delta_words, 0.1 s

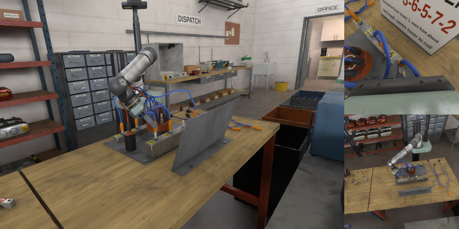R -94 293 839, 60 80 8, 13 0 -99, 16. Base. Camera 444, -1 29 96, 100 5 0

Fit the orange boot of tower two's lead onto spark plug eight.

R down 8 tipaway 0 close 16 B500500500
